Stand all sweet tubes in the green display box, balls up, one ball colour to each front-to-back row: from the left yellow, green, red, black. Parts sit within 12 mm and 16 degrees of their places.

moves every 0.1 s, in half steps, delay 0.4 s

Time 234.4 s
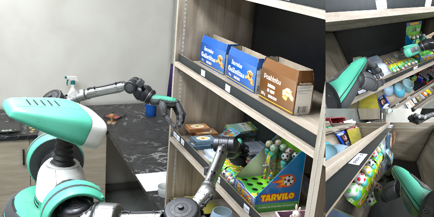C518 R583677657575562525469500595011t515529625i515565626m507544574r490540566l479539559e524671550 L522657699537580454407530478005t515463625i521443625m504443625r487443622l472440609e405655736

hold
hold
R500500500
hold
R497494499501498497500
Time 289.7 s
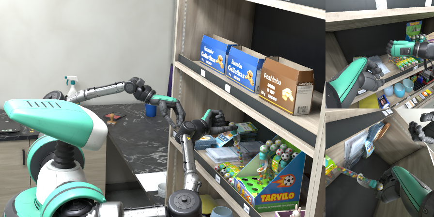C518 R569649680598500520480501598010t515530624i515565625m506544573r490540565l479539558e526674567 L522657699537580454407530478005t515463625i521443625m504443625r487443622l472440609e405656736

hold
hold
Rt500503500i500498500
R500498500t501505499i501495499m500500498r500500498l500501498
R500496500m500500497r500500497l500500498
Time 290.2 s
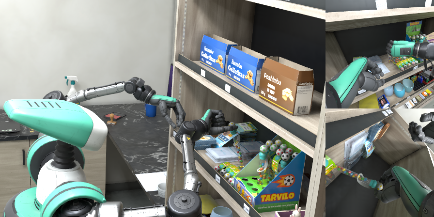C518 R569649680598500520480501598010t515530624i515565625m506544573r490540565l479539558e526674567 L522657699537580454407530478005t515463625i521443625m504443625r487443622l472440609e405656736

R498492501t501505499m500500497l500500497
R495484498m500500497r500500497l500500498
R489476496t500504499m500500497l500501498
R475462490m500500497
R463452483501502502500r499501498l500501499
R446446471502504504500
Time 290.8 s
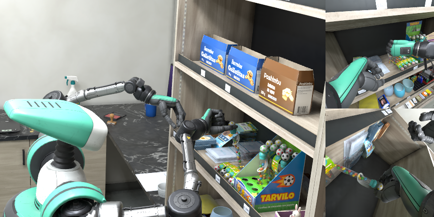C518 R569648680598500520480500598008t515531624i516564625m506544570r490540562l479539556e525674568 L522657699537580454407530478005t515463625i521443625m504443625r487443622l472440609e405656736

R439450461501506506500
R444460445500506504500t500505499i500495499r500501499e493470468
R457470430502506504500t500506499i500494499m500501499l500500499e494480452
R475484412504506503500t500508498i501492498m500501498r500501498l500501498e495498431
R490492401504506503500t500509498i501491498m500501498e493508417
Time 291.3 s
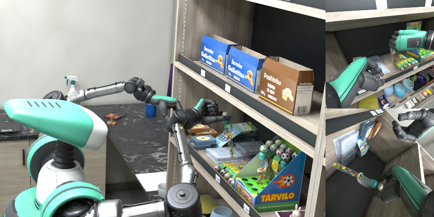C518 R561638676598501518482500598008t515531624i516564625m506544567r490541559l478541554e525669567 L522657699537580454407530478005t515463625i521443625m504443625r487443622l472440609e405656736

R500498394504506503500t501510497i502490497m500501498r500501498
R498496394504506500500t501511497i502489497l501500499
R498498394504508500500m500500499
R497498397503508501500t501512497i501488497m500500499
R500498400504512503500
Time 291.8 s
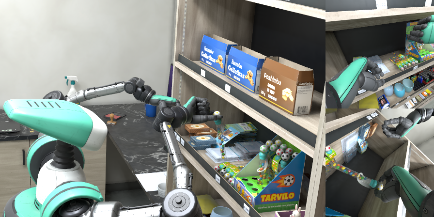C518 R553633655599503514486497599007t515532624i515564625m506545565r490542557l478542552e523666553 L522657699537580454407530478005t515463625i521443625m504443625r487443622l472440609e405656736

R502500408504514503500
R506502430503512501500
R505502455503508501500
R503500479t501509497i502490497
R502500495500502500500t501505498i501494498
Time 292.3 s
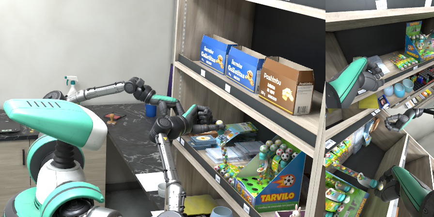C518 R552632629600503507493494600007t515532624i515563625m506545563r490543556l478542551e517670531 L522657699537580454407530478005t515463625i521443625m504443625r487443622l472440609e405656736

Rt500504499i500495499m500500501
Rm500499502r500500501l500500501
hold
Rm500499502r500499502l500499502
hold
